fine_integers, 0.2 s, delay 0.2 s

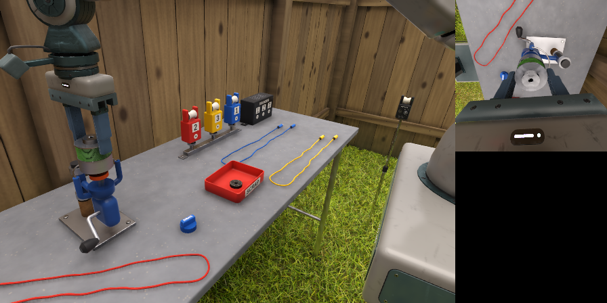R 636 247 963, 0 0 -100, 100 6 0, 57. Camera 185 500 1181, 48 -75 -45, -83 -55 2
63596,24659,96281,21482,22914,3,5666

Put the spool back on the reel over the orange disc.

63612,24595,95325,21484,22912,15,4660
